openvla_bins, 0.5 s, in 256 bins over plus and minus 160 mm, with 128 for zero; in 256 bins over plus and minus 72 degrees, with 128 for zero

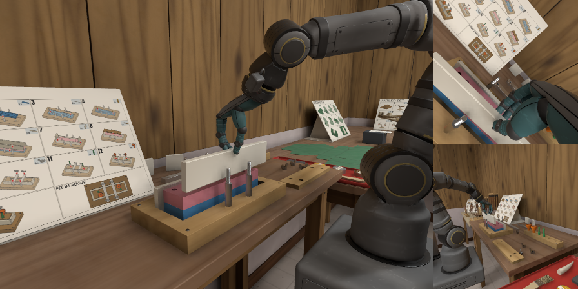R 30 7 510, 1 98 18, -74 -12 66, 7, tips 12 28 104, 20 48 105, 5 48 105. Base. Camera 238, -1 -98 -18

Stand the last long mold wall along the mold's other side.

128 129 129 128 128 128 0 128 128 128 128 128 128 128 128 128 128 128 128
